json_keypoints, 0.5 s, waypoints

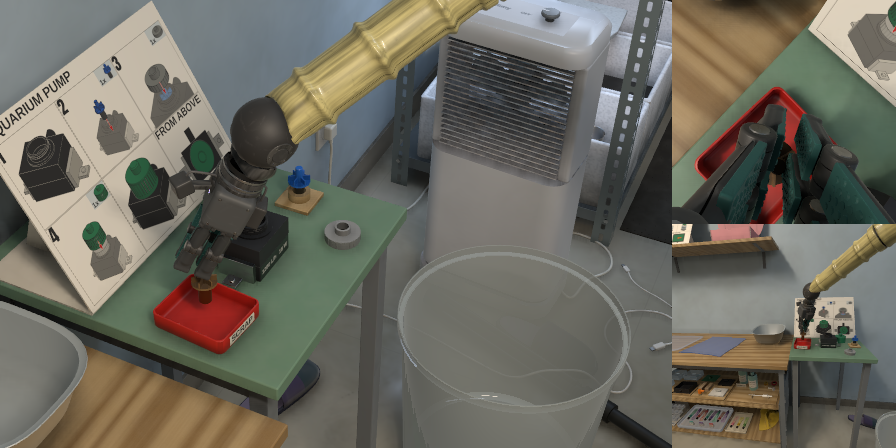R 1020 -61 115, 42 7 -90, 17 -99 0, 10. Camera 646 1039 1109, 13 -77 -63, -98 -18 1
{"arm": {"points": [969.1, -69.6, 223.5, 1017.3, -46.3, 115.1, 1022.5, -76.4, 115.2]}}

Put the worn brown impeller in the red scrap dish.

{"arm": {"points": [970.2, -70.5, 190.5, 1019.2, -52.4, 82.0, 1022.6, -72.1, 82.1]}}
